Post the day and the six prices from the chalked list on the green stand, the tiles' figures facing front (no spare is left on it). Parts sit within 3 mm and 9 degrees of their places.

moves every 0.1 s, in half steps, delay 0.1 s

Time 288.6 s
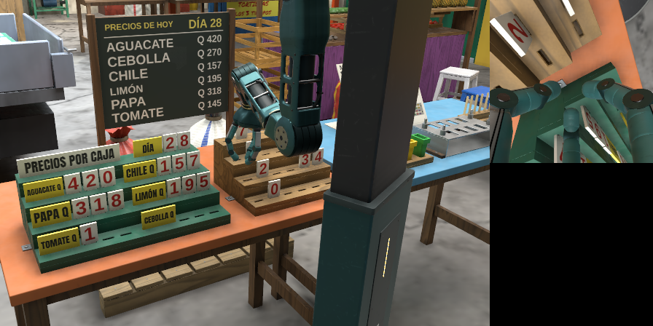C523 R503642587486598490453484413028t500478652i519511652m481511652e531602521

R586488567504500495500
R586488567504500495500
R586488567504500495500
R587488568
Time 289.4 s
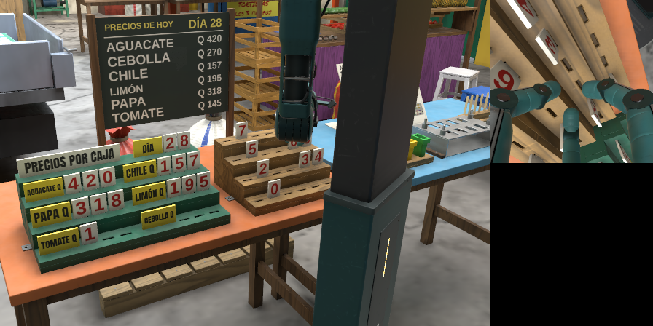C523 R542638615490599493453489413028t500478652i519511652m481511652e530601540

R577518556
R564538548
R541556530
R519564516
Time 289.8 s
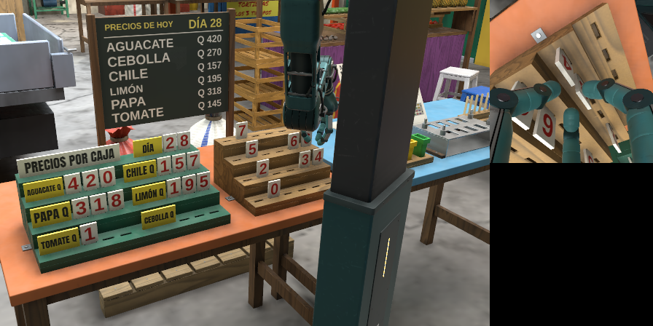C523 R557643626490599494453490413028t500478652i519511652m481511652e536598552

R505552504504502497500
R500534500
R498518499501500498500
hold
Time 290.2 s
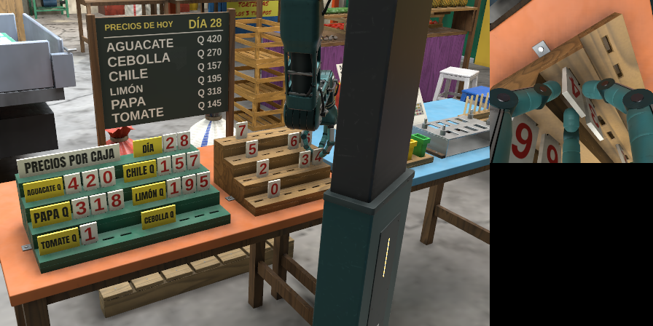C523 R559653627491599495452491413028t500478652i519511652m481511652e537597552

hold
hold
R497504501t500503500i498499500m502499500
R497506501t500505500i496498500m504498500
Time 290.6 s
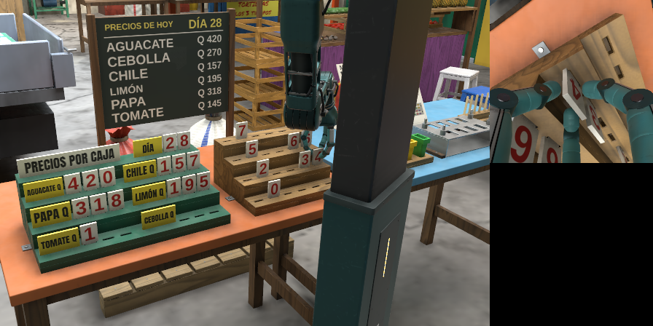C523 R559654628491599495452491413028t500478652i519511652m481511652e537597552

R499506502t500505500
R499504502t500505500i496498500m504498500
R500504500t500505500i496498500m504498500
Rt500505500i496498500m504498500
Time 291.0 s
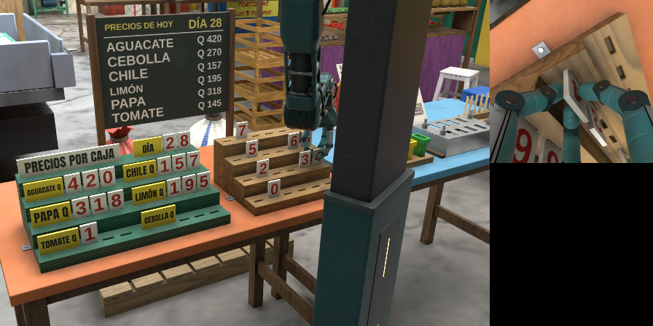C523 R558655628491599495452491413017t500485653i515509652m485509652e537597552

Rt500505500i496498500m504498500
R500498500t500505500i496498500m504498500
R500490500t500501500i501500500m504497500
R496478500m505497500
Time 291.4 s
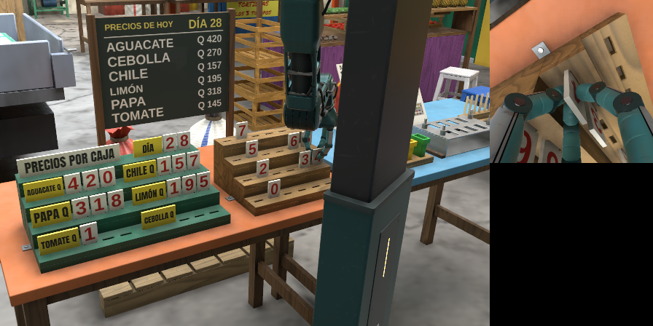C523 R559655628491599494452491413009t500490653i513507653m489507653e537597552

R483462499499494497500t500499499i500500499m505497499
R467448495498490495500m505497499
R440440487498482490500t500504498i494497497m505497497
R417438479498476486500t500511496i487492493m511494493
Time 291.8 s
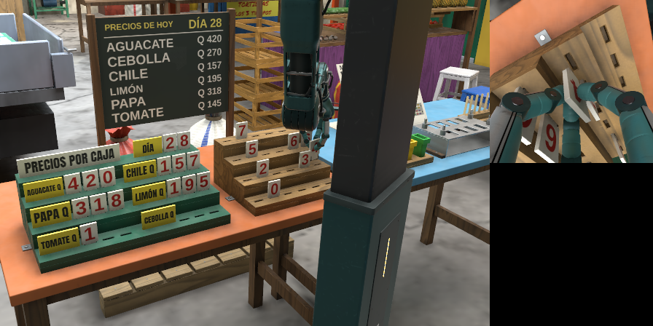C523 R554646627494600494457492410007t500489652i514508653m493504653e535598552

R408440470498476486500t500516492i480488488m517490487
R407442463497476488500t500515492i479488487m518489486
R409448455498478490500
R409452448499480493500
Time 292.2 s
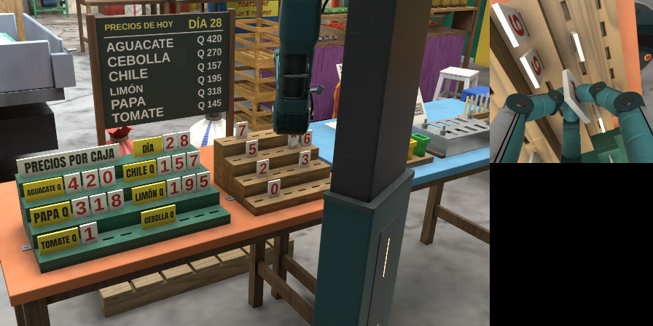C523 R534633620506600493473495404002t500493651i512507652m495503651e529599547

R412458443498482495500
R413464437497484496500
R413470432498486499500
R412478430497488501500
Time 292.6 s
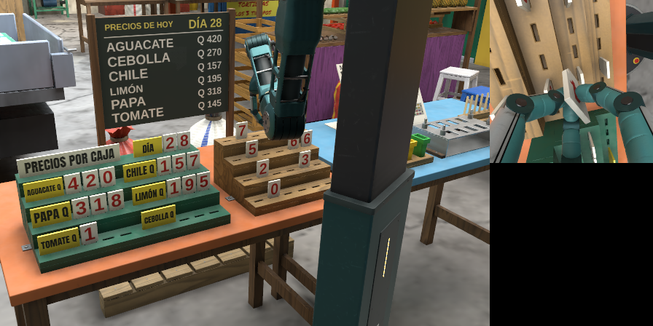C523 R515624608511599494485496401002t500493651i512507652m495503651e524600541

R412486428496490505500
R415494427495492506500
R415502427494496508500
R415508427494498508500
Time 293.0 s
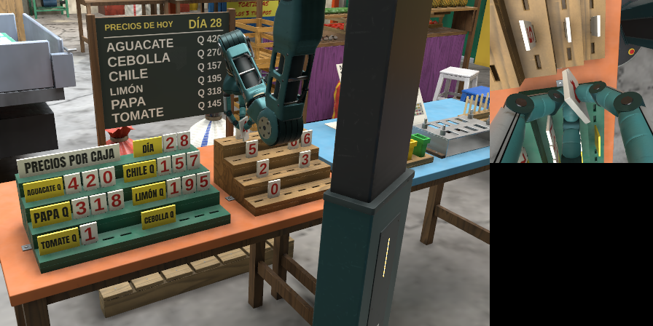C523 R496621592509599493492494400002t500493651i512507652m495503651e522601536

R413514426493500510500
R415520427491502509500
R415526427492504507500
R417530428492506507500
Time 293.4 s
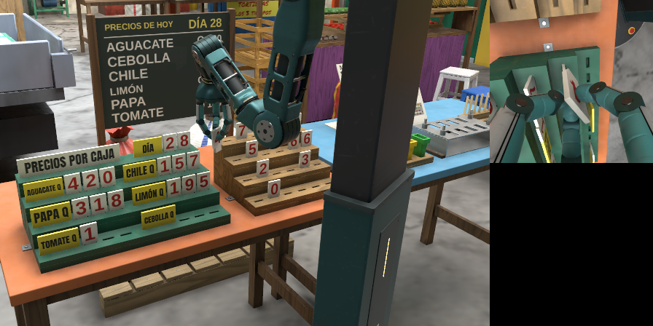C523 R478624576503599489493490401002t500493651i512507652m495503651e520601533

R416534430492508507500
R416538430493510506500
R418540430496512505500
R417542432496512505500
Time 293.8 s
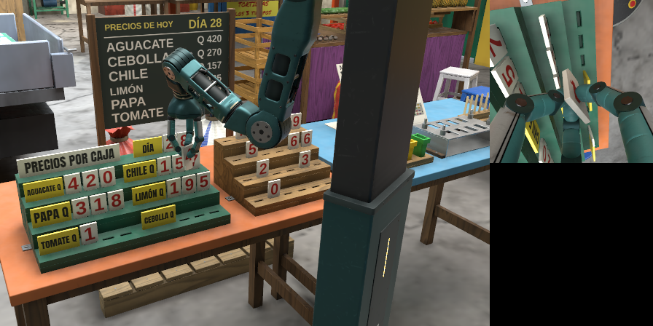C523 R460632561499599485487485402002t500493651i512507652m495503651e515601531

R417544432496514503500
R419544433497516501500
R416544434499518502500
R416544434499518502500
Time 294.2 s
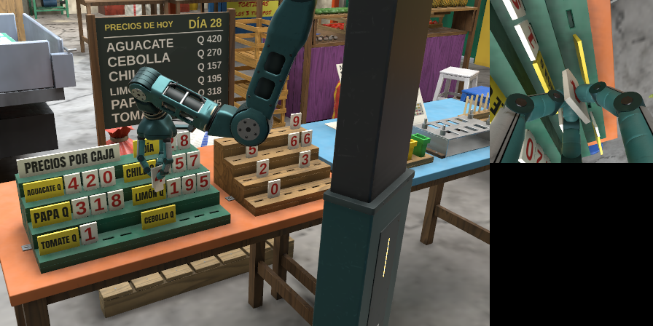C523 R442641546497599484477484404002t500493651i512507652m495503651e505599530

R417542432500520500500
R420542429503522499500
R426540432504524497500
R435538436504524497500
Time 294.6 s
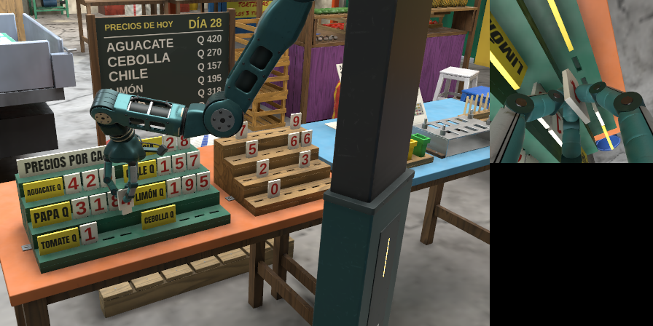C523 R425651532495599486462486409002t500493651i512507652m495503651e489592525

R458534454505518498500
R481530474503512499500
R496524489
R501516498
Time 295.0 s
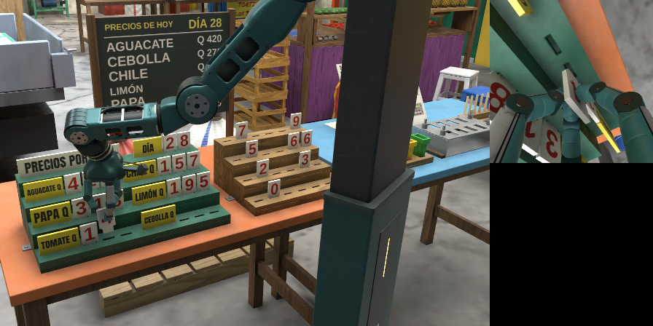C523 R417658523496599490451489414002t500493651i512507652m495503651e475583520

R502510501
hold
hold
hold
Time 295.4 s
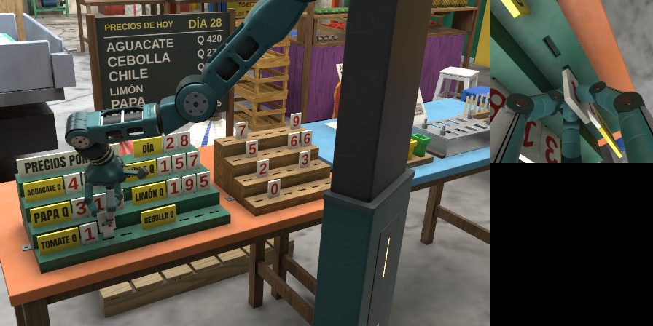C523 R417660523495599489451488414002t500493651i512507652m495503651e474582520

R502508501502502505500
R502514501502504510500
R502518501501502507500
R500520500
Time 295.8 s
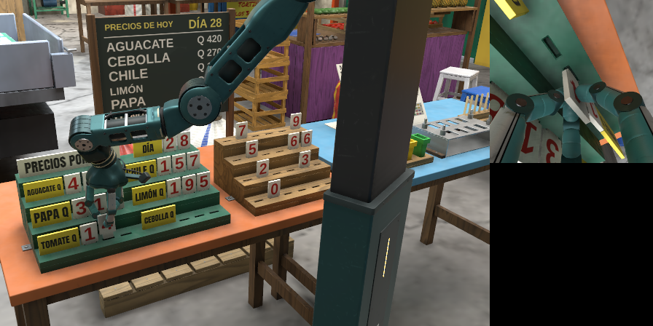C523 R417662523491599490450487414002t500493651i512507652m495503651e476584520

R500520500
R500514500
R500508500
R500502500
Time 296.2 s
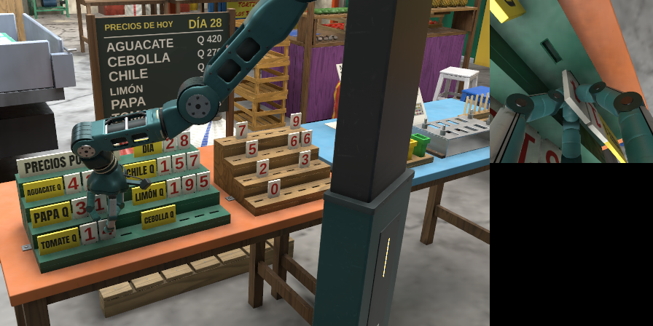C523 R417665523491599490450487414002t500493651i512507652m495503651e475583520

hold
hold
R500500500t500511493i483490489m515491489
Rt500501497i492495494m504498495
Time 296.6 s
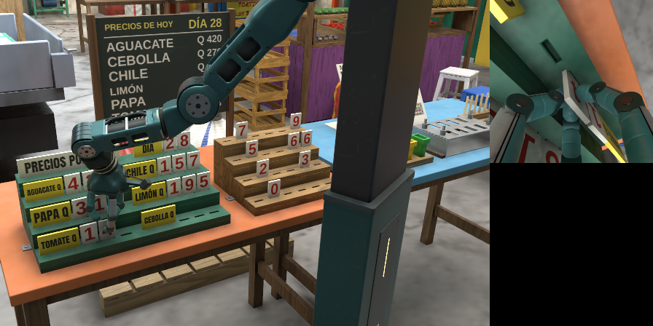C523 R417665523491599490450487414002t500493651i512507652m495503651e475583520

R500498500t500489500i503502499m491505500
R500494500t500486502i507504501m487508502
R500486500t500486503i507504502m486508503
R502476501t500493501i505503501m492505501
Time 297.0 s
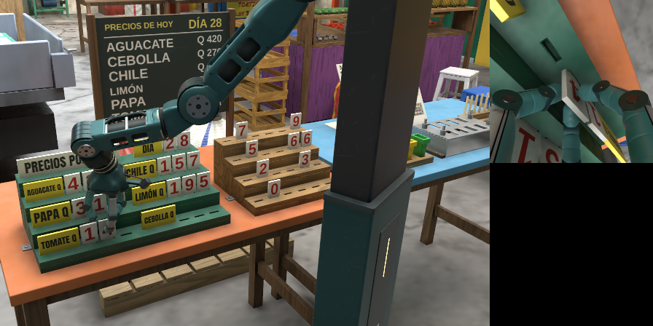C523 R417665523491599490450487414020t500481652i516509652m485508652e475583520

R503458504t500499500i502501500m497502500
R509444509502500501500
R524448524503500504500m501500500
R542460542505500504500
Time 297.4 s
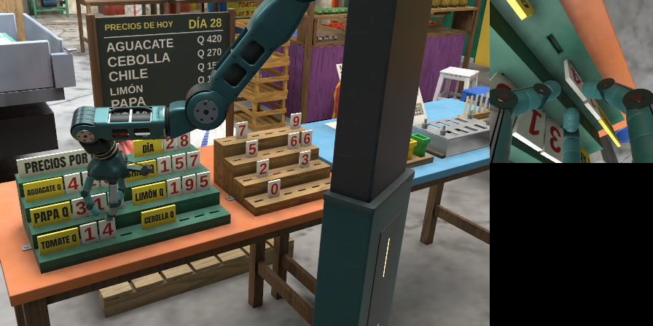C523 R418655525490599491451487414028t500478653i519511652m480511652e479586521

R558468560506500505500
R571472571508500506500
R575474575508500506500
R574476577508500506500
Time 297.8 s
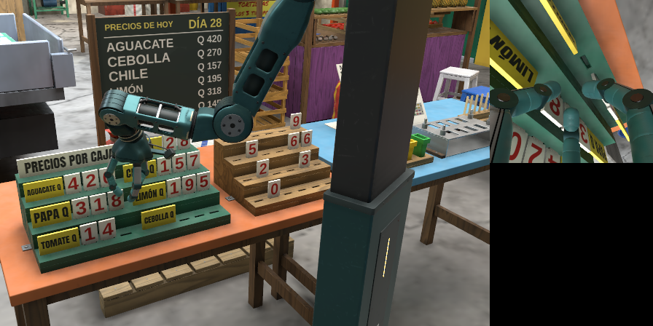C523 R431648538485599496451489413028t500478653i519511652m481511652e494595525

R574476577508500506500
R574476577507498508500
R574474577506498507500
R574474577504500506500
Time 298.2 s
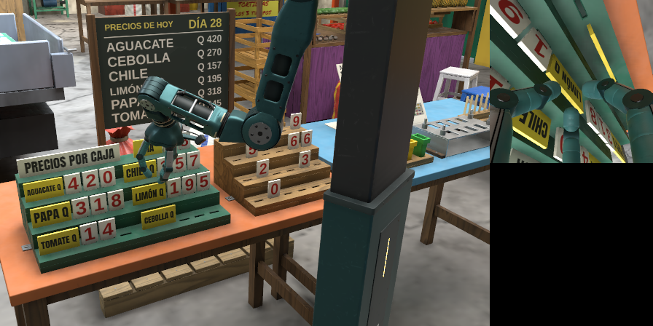C523 R447642554479598500453490412028t500478653i519511652m481511652e511600528

R572474576502500505500
R573476574503498504500
R573476574501498503500
R572476576499500502500
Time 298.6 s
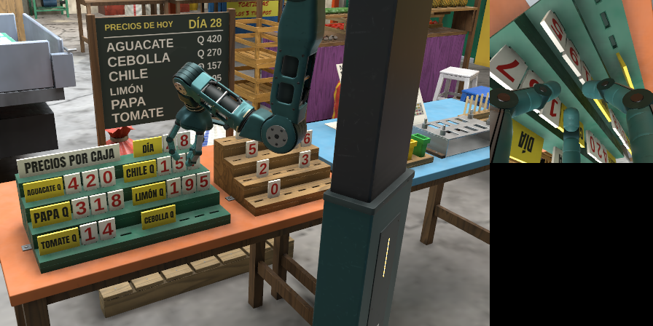C523 R463637570476597501454489412028t500478653i519511652m481511652e524602528

R572474578497500501500
R572476576497500501500
R572476578496500500500
R572474578494500499500
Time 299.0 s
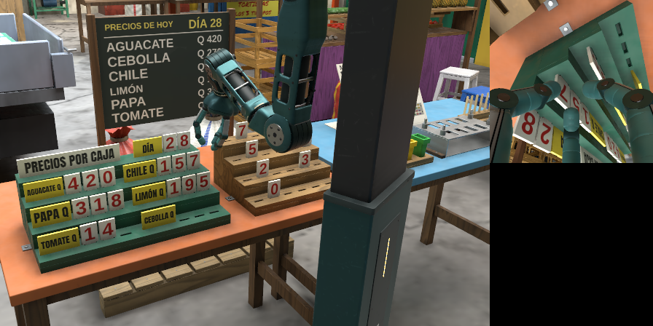C523 R479631587474597498454486412028t500478653i519511652m481511652e526602528

R572474578492500498500
R572476576493500497500
R569484574494500495500
R564496570492500494500
